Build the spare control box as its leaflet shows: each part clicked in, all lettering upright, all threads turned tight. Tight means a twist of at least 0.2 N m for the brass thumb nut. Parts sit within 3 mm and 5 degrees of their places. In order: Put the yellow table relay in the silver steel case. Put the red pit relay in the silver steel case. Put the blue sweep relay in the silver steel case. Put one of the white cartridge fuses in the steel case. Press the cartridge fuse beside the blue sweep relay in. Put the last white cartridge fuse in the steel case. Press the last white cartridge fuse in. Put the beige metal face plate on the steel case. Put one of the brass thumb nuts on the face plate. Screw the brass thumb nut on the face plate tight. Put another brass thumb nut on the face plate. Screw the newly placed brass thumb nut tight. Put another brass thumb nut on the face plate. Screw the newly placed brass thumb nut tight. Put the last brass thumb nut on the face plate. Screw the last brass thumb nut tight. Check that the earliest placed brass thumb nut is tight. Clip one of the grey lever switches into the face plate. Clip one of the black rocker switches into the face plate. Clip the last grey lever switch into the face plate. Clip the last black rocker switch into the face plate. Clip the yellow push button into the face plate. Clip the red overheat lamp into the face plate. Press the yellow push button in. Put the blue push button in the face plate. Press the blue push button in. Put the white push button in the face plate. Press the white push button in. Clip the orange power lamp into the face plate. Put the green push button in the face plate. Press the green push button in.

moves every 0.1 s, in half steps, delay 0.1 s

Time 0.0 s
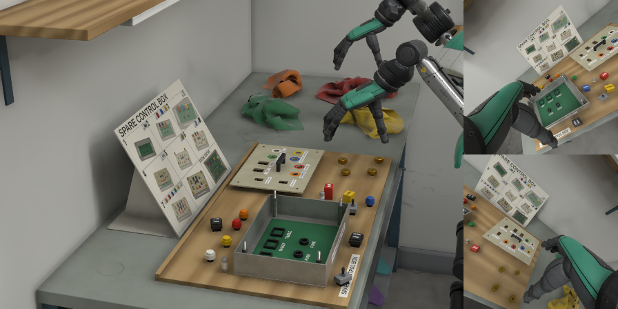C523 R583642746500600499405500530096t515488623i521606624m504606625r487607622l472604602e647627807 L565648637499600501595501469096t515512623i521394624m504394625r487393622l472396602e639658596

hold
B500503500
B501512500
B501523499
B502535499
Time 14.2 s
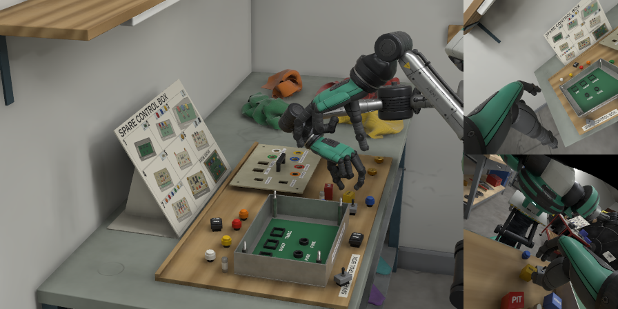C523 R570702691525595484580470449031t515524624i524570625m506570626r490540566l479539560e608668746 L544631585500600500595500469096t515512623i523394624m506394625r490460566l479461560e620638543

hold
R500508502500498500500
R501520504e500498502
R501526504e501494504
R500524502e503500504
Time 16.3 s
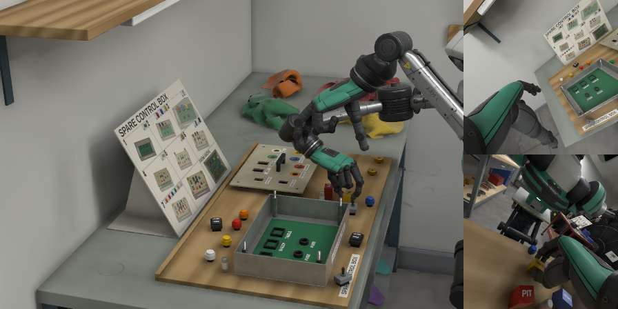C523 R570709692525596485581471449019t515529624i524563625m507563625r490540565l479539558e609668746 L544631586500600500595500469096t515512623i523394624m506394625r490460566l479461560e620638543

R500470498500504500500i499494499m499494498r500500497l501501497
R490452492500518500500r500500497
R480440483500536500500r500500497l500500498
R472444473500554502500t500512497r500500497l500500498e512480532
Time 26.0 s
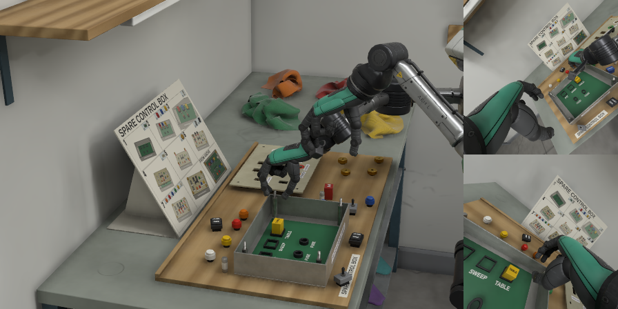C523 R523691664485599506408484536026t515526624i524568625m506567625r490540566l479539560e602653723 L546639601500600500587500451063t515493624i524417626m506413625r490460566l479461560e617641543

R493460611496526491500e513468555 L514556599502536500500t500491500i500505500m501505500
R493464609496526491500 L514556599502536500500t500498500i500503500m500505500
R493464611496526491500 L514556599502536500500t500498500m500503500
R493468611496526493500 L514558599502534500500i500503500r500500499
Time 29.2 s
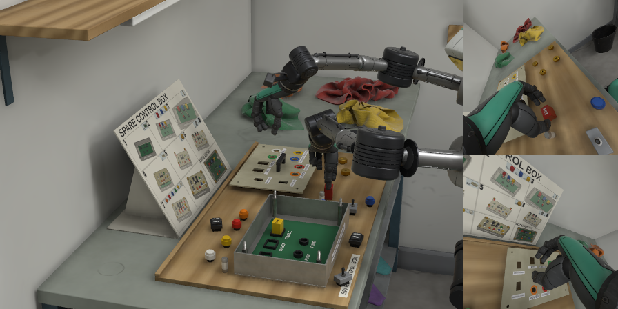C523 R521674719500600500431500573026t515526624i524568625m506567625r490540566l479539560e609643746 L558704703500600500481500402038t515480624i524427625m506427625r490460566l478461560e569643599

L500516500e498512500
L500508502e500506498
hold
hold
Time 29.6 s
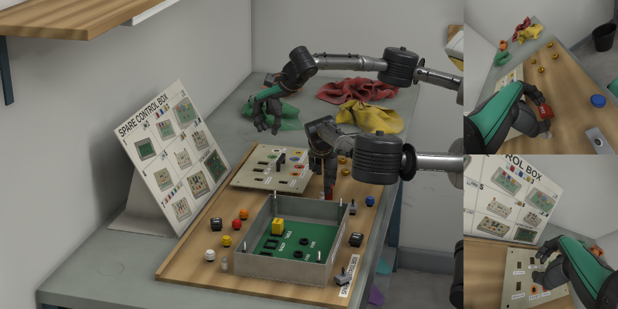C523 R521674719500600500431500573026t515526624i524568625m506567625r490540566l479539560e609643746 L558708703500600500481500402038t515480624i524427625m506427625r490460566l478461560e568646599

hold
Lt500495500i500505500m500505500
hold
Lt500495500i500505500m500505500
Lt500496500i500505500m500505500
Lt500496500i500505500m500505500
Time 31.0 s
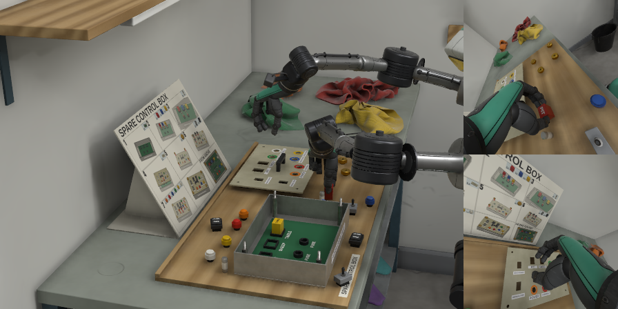C523 R521674719500600500431500573026t515526624i524568625m506567625r490540566l479539560e609643746 L558707703500600500481500402024t515473624i524434625m507434625r490460562l479461557e568646599

L489436478500476500500r500500497l500500498
L480430459500456500500
L470442441500438500500r500499497l500499498
L464458430498426500500e541450437
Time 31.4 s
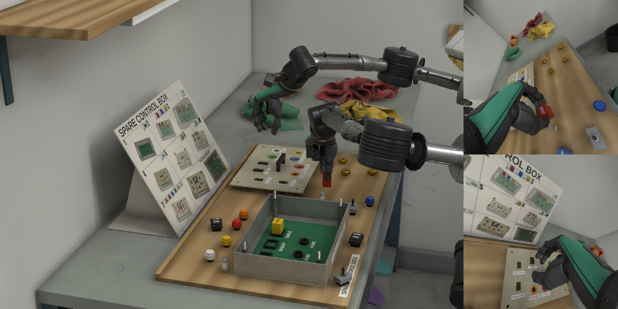C523 R521674719500600500431500573026t515526624i524568625m506567625r490540566l479539560e609643746 L556695698500600500499500400024t515473624i523434625m506435625r490460559l479461554e572636593

L461472428498422500500e540458445
L461482428498420500500r499499499l500499499e538466454
L461486428498420500500
L461492426498422500500
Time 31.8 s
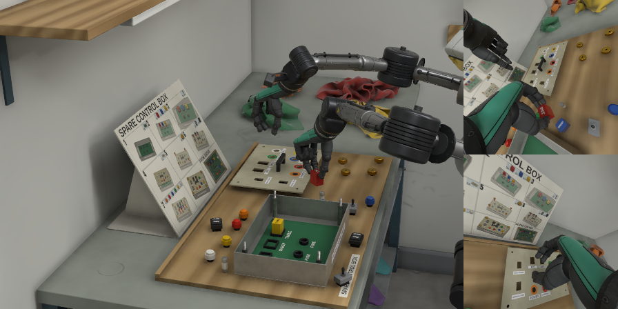C523 R521674719500600500431500573026t515526624i524568625m506567625r490540566l479539560e609643746 L547688683500600500553500415024t515473624i523434625m506435625r490459557l478459552e580626581

L461494426498422500500t500489497r500498499l500499499
L461498426498420500500
L461500426498420498500
L459504427498420498500e501492506
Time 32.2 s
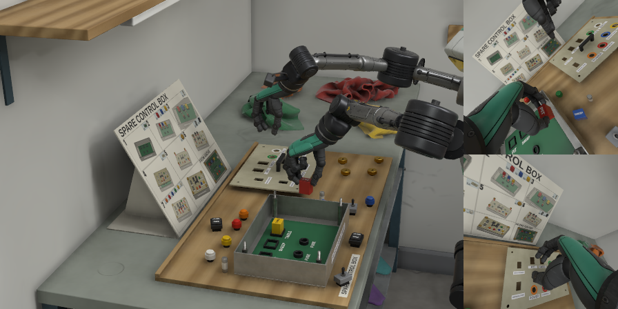C523 R521674719500600500431500573026t515526624i524568625m506567625r490540566l479539560e609643746 L539687667500600501591501459024t515473624i523434625m506435625r490457556l478458551e585622576

L459506427496420501500e494494513
L461508426496420501500
L461508426496420499500
L461512424496420499500
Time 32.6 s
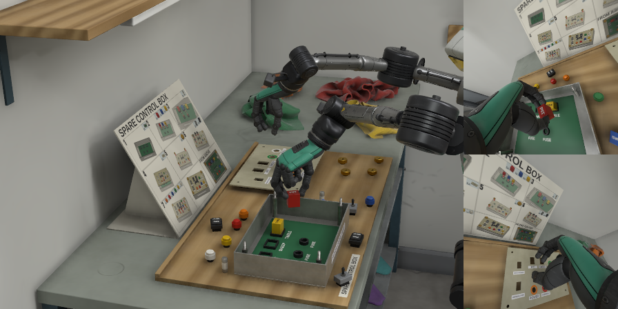C523 R521674719500600500431500573026t515526624i524568625m506567625r490540566l479539560e609643746 L530688651500600501598500517024t515473624i523435625m506435625r490457556l478458551e586620577

L461514426496420501500
L461518426498420500500e476518523
L461522426498420498500e474526522
L464528432498428498500
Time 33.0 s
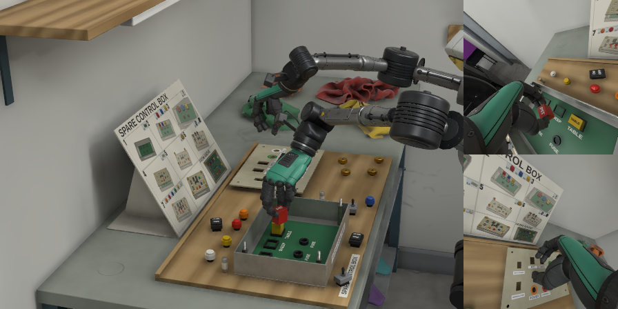C523 R521674719500600500431500573026t515526624i524568625m506567625r490540566l479539560e609643746 L521691635499600501572500570024t515473624i523435625m506435625r490457556l478458551e582621582

L471532445498440498500
L480530461498458500500
L490528480498478500500
L499520494
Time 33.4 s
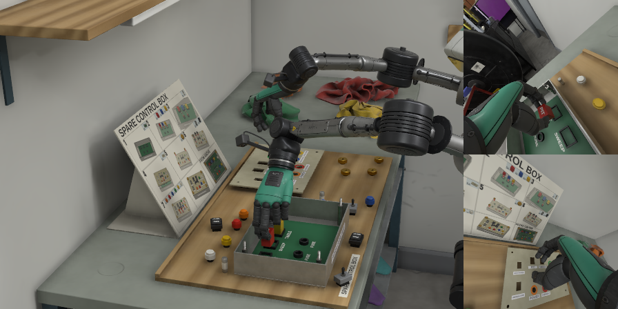C523 R521674719500600500431500573026t515526624i524568625m506567625r490540566l479539560e609643746 L514697623500600501534499594024t515473624i523435625m506435625r490457556l478458551e578626586

L502508498500498500500
hold
L500498500
hold
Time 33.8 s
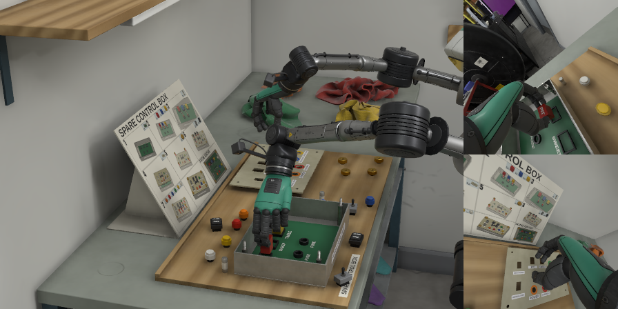C523 R521674719500600500431500573026t515526624i524568625m506567625r490540566l479539560e609643746 L514700622500600500530500595024t515473624i523435625m506435625r490457556l478458551e577627587

L498502502498502500500
L497506505496502503500
L495510505496502503500
L497510505
L498510502
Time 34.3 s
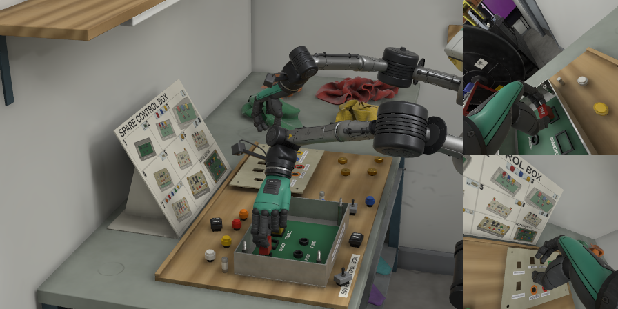C523 R521674719500600500431500573026t515526624i524568625m506567625r490540566l479539560e609643746 L513701623499600498531502595024t515473624i523435625m506435625r490457556l478458551e576627589

L500508500
L500506500
L502504500
L502504500
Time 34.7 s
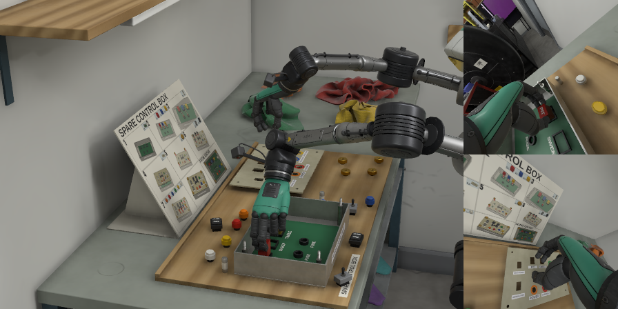C523 R521674719500600500431500573026t515526624i524568625m506567625r490540566l479539560e609643746 L513703623499600498531502595024t515473624i523435625m506435625r490457556l478458551e576628589

L500504500
hold
hold
Lt501486497i499508498m500507498
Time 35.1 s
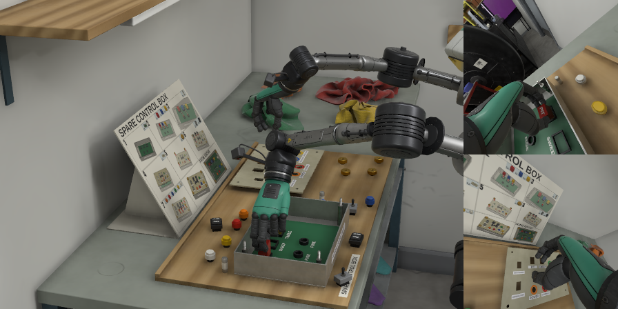C523 R521674719500600500431500573026t515526624i524568625m506567625r490540566l479539560e609643746 L513704623499600498531502595024t515473624i523435625m506435625r490457556l478458551e576628589

L502504500t502476492i499513496m500511496r500500501l501501501
L502506502t503469488i498516494m500515494
L502508502500502500500
L502514500i498516494r500500499l500500499
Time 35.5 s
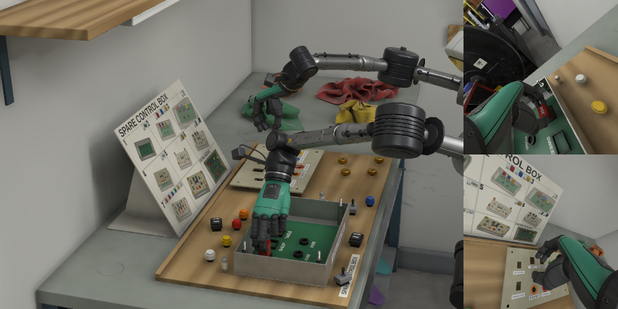C523 R521674719500600500431500573026t515526624i524568625m506567625r490540566l479539560e609643746 L513704623498600498531502595022t514472624i524435625m507435625r490457557l478459552e576628589

L502520500
L502528500t504470489
L502534500
L502534500
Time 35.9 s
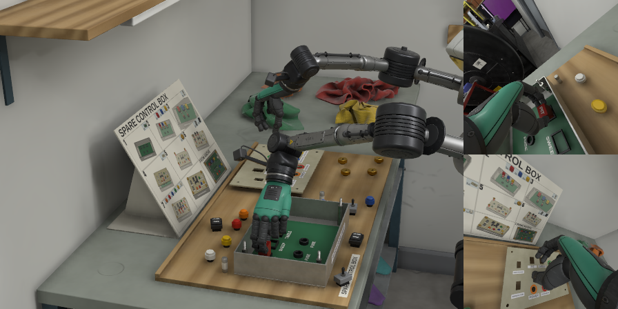C523 R522673719500600500431500573026t515526624i524568625m506567625r490540566l479539560e609643746 L513705623497600498532503595022t515472624i524435625m507435624r490457556l478459551e575629589

L502534500
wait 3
L500532500t504467486i497517494m498517493
L502536500t504466486i497518494
L502540500
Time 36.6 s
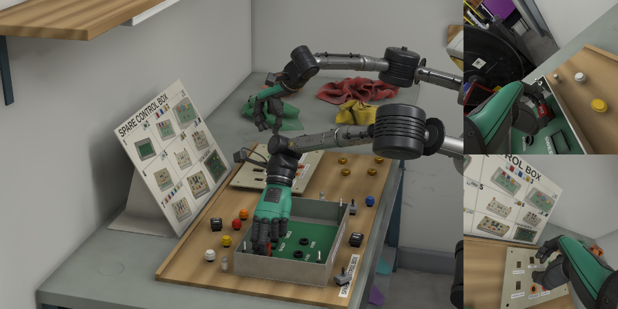C523 R522673719500600500431500573026t515526624i524568625m506567625r490540566l479539560e609643746 L513706623497600498532503595022t514471623i524435625m507435624r490457556l478459551e575629590

L502542500
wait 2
L502544498t505464484i497520493m499519492
L504546497m499520492
L504548497
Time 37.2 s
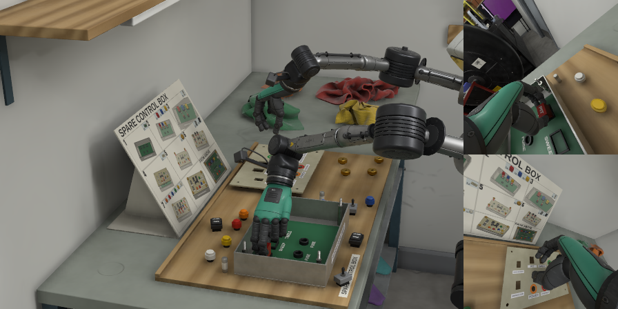C523 R522673719500600500431500573026t515526624i524568625m506567625r490540566l479539560e609643746 L513706623496600498532503595021t514471623i524435625m506434624r490457556l478459551e575629590

hold
hold
L504550497t506461482i496522493m499521492
Lt506461481i496522492m499521491
L503550495
Lt506461481
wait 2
L505550495t506458479i497524491m499523490
Lt506458478
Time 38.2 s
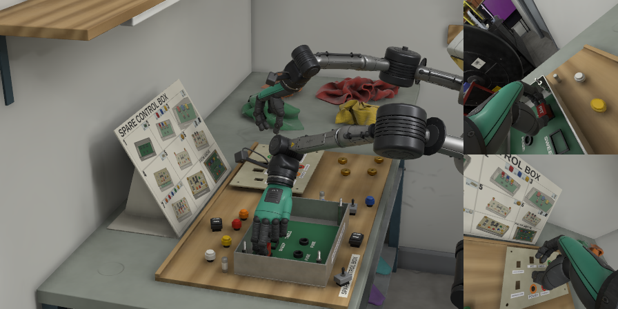C523 R522673719499600500431500573026t515526624i524568625m506567625r490540566l479539560e609643746 L513706623496600498532503595021t514470623i523434625m506434624r490457556l478459551e575629589

hold
L505550493
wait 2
Lt506457477i496524491
L505552493
hold
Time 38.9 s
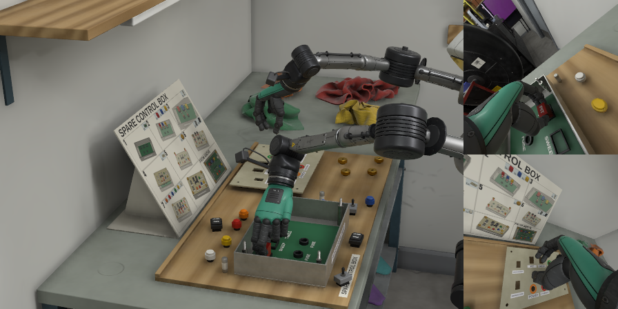C523 R522673719499600500431500573026t515526624i524568625m506567625r490540566l479539560e609643746 L513707623496600498532503595021t516471623i525435625m509435624r490457556l478459551e575629589

L504552491
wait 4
L506552491
hold
hold
hold
L506552489
hold
L508554488
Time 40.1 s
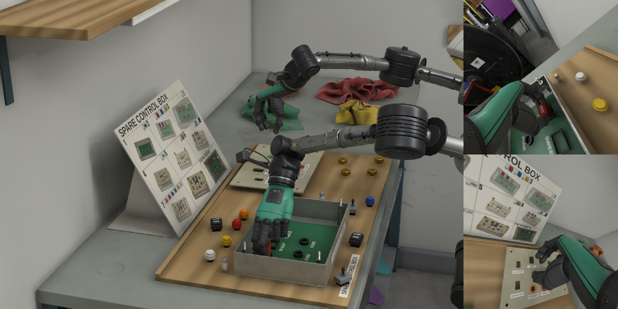C523 R522673719499600500431500573026t515526624i524568625m506567625r490540566l479539560e609643746 L513707623495600499532503595021t517471623i526435625m509435624r490457556l478459551e576629588

hold
hold
L508552488
L507552486
hold
hold
L507550486
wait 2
L503526493t502476491i497512496m497512496
L498506500t500499500i500501500m500501500
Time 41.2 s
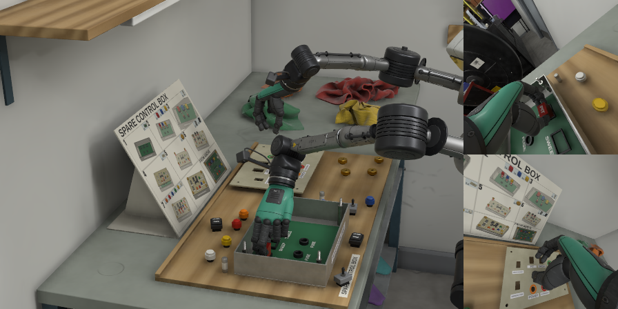C523 R522673719499600500431500573026t515526624i524568625m506567625r490540566l479539560e609643746 L513707623495600499533503595021t517471623i526435625m509435624r490457556l478459551e576629588

L498502500t500501500i500499500m500499500
L502500500t501501500i500498500
L502498500t501500500i500498500m501498500
L500496500t500501500i500497500m501497500
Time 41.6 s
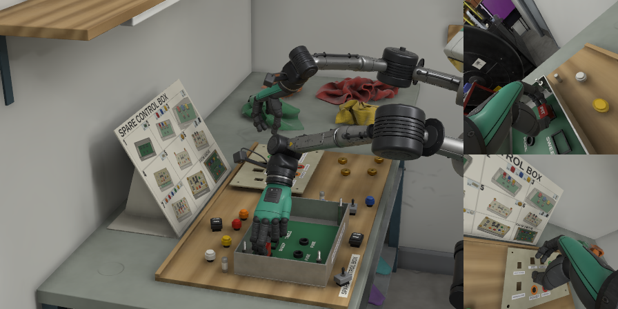C523 R521673718500600500431500573026t515526624i524568625m506567625r490540566l479539560e609643746 L513706623498600498532502595026t517475623i526434625m509433624r490457556l478459551e576628589

L500490500t500501499
L500482500i500499500m500499500
L500478500t499502500m499500500r500501502l500501501
L500476500i499499500m498500500r500503503l501502505
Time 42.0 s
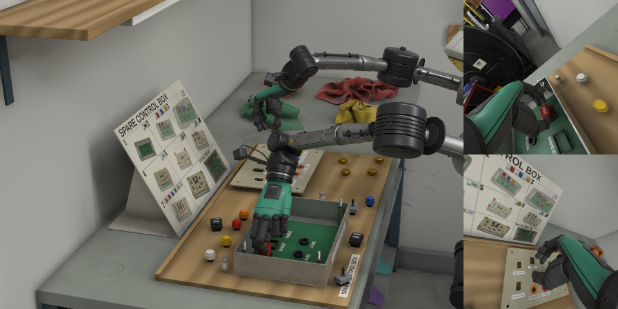C523 R521673719500600500431500573026t515526624i524568625m506567625r490540566l479539560e609643746 L513703623498600498532502595030t517476623i526431625m510431624r490457556l478459551e576627589

L500486500t498501502m497499501r500502506
Lt499500501i498499500r500501504
Ll500500502
Lr500500502l500500502
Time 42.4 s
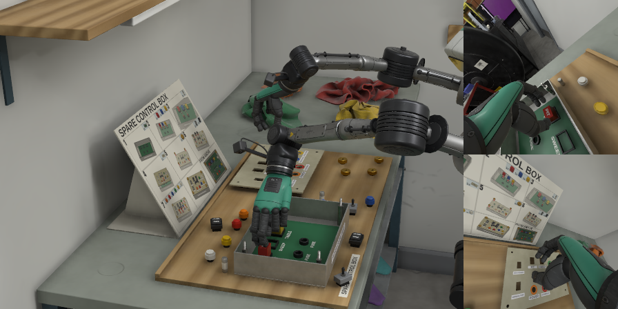C523 R521673719500600500431500573026t515526624i524568625m506567625r490540566l479539560e609643746 L513700623498600498532502595033t516477624i524430625m507430625r490460561l479461555e577626588

hold
Lr500500502l500500502
L500492502r500500502
L500476502r500500502l501500502
L500450500r500500502
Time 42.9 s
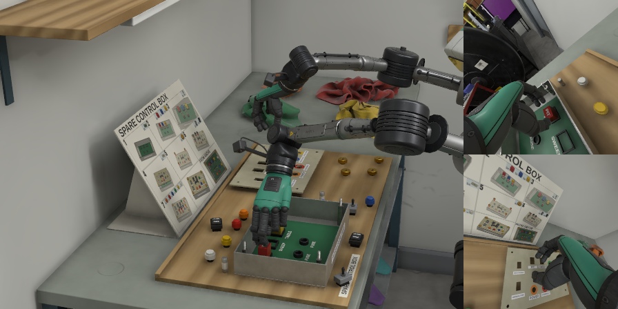C523 R521673719500600500431500573026t515526624i524568625m506567625r490540566l479539560e609643746 L513699623498600498532502595032t516477624i524430625m507430625r490460564l478461558e577626588

L500426498
L500414500e513478495
L500418500
L500436500
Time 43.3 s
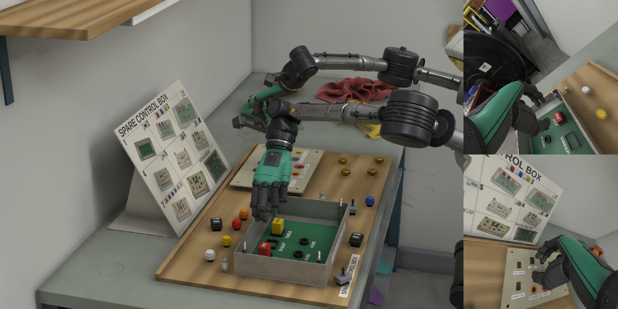C523 R521673719500600500431500573026t515526624i524568625m506567625r490540566l479539560e609643746 L513683623498600498532502595032t516477624i523430625m507430625r490460566l479461560e580621587

L500458500
L500478500
L500490500
L500498500
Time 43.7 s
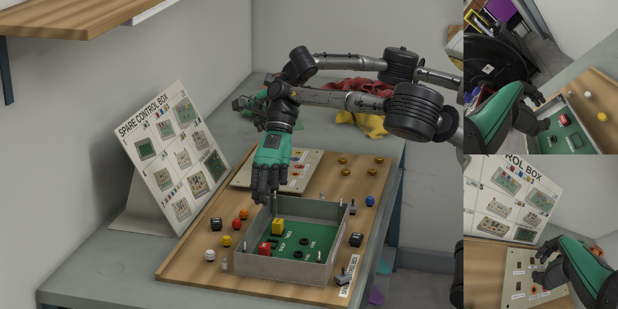C523 R521674719500600500431500573026t515526624i524568625m506567625r490540566l479539560e609643746 L513675623499600498532502595032t516477624i523430625m507430625r490460566l479461560e582618587

hold
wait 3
L502500498
L500496492
L500488482
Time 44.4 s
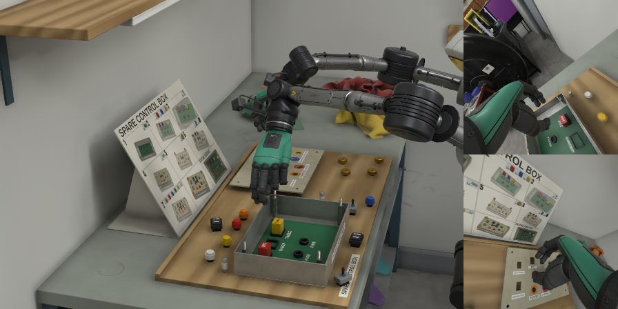C523 R521674719500600500431500573026t515526624i524568625m506567625r490540566l479539560e609643746 L513675623499600498532502595032t516477624i523430625m507430625r490460566l479461560e582618587

L500482471
L502480461e518490478
L503476453500500502500e525486473
L506472446502500502500e528488466
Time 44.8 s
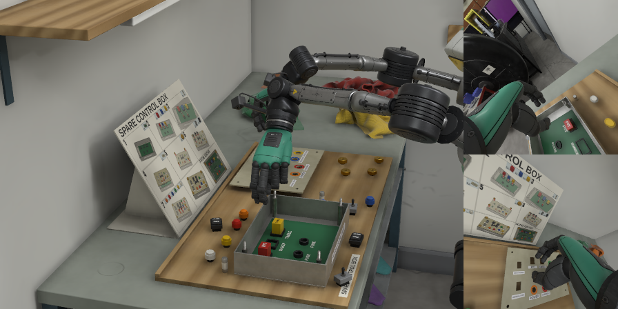C523 R521674719500600500431500573026t515526624i524568625m506567625r490540566l479539560e609643746 L513671617499600498532502595032t516477624i523430625m507430625r490460566l479461560e584617584

L508472439e531492459
L513472432504500499500e536494456
L516474427505502497500e542496453
L520480427505504497500e543504449
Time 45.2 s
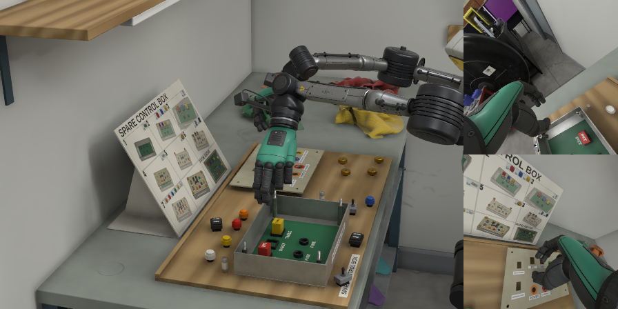C523 R521674719500600500431500573026t515526624i524568625m506567625r490540566l479539560e609643746 L515665604498600501532500595032t516477624i523430625m507430625r490460566l479461560e591615575

L524484428508504498500e546508446
L529492429509506496500e548514446
L532498435513510495500e548522446
L532506445515512495500e546532446
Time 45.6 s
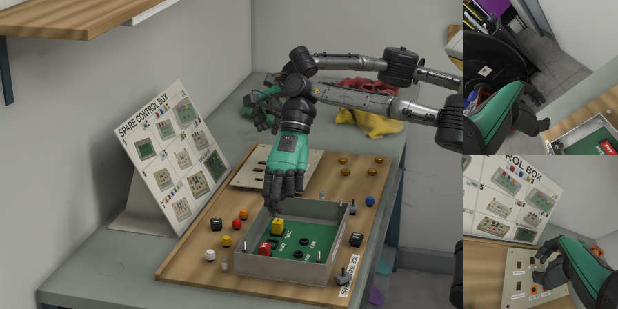C523 R521674719500600500431500573026t515526624i524568625m506567625r490540566l479539560e609643746 L520662588500600507536493593032t516477624i523430625m507430625r490460566l479461560e601617563

L532516455515516495500e543542449
L530526468517518495500e540548453
L527532482520520496500e533554459
L524536497520524498500e527564462
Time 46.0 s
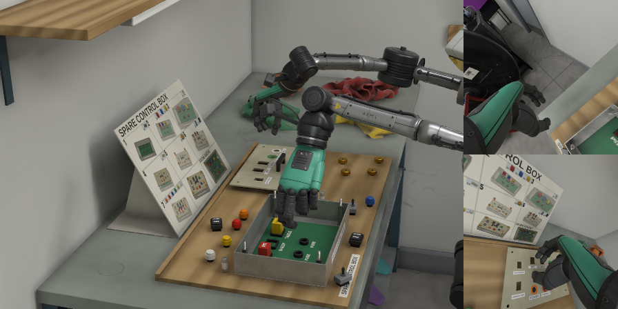C523 R521674719500600500431500573026t515526624i524568625m506567625r490540566l479539560e609643746 L527666578505598520546480587032t516477624i523430625m507430625r490460566l479461560e611626551

L521540514520524498500e517566470
L516544531520524498500e506568478
L510542549520526500500e495568487
L507536566519530502500e488570492
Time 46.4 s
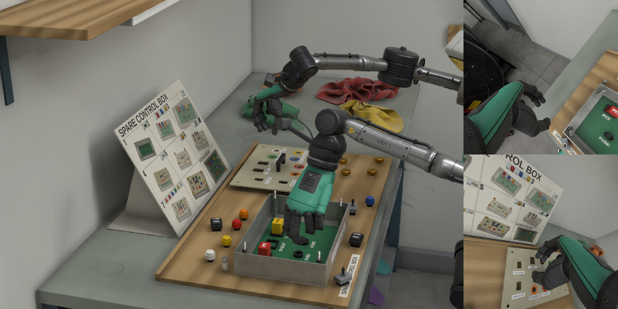C523 R521674719500600500431500573026t515526624i524568625m506567625r490540566l479539560e609643746 L531674581512594533560467573032t516477624i523430625m507430625r490460566l479461560e614641544

L506530582517532503500e476566501
L505520597515534505500e465562509
L507512607513536506500e458554516
L508500615512540508500e450542526
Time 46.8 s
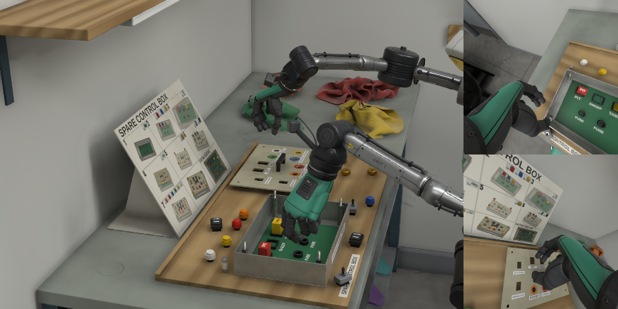C523 R521674719500600500431500573026t515526624i524568625m506567625r490540566l479539560e609643746 L533681599519589541576460552032t516477624i523430625m507430625r490460566l479461560e609655544

L512490622508542511500e449530529
L518484623507542513500e447520533
L526476619503542516500e446510537
L533472614499544516500e449500539
